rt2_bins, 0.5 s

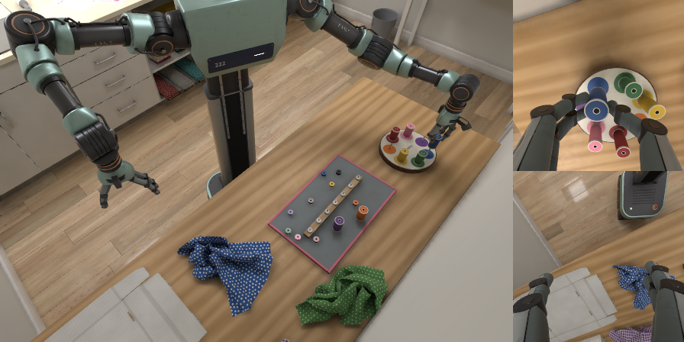R 415 -455 272, 0 0 -100, 0 100 0, 126, tips 0 -75 146, 12 74 147, -12 74 147. L 475 646 121, 1 1 -100, 10 -99 -1, 22, tips 0 19 145, 12 -21 147, -12 -19 147. Base. Camera 1037 -275 1056, -57 19 -80, 36 93 -3

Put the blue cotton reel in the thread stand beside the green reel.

0 128 128 128 128 128 128 0 128 128 128 128 128 128 128 128 128 128 128 116 128 128 128 240 128 128 128 128 128 128 128 128 128 128 128 128
